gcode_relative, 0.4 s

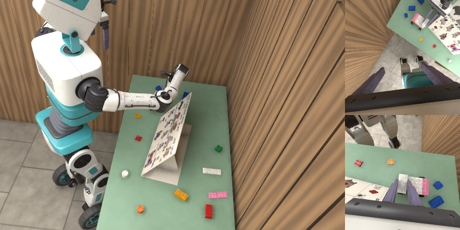R 511 -99 842, -30 28 -91, 69 72 0, 30. L 272 137 1195, 0 0 -100, 0 -100 0, 128. Base. Camera -368 -1122 2182, 48 48 -74, 79 -61 11

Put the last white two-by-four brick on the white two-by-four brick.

T1 G91 G1 X0.6 Y-0.1 Z-5.8 A0.0 B0.0 C0.0 S0.1
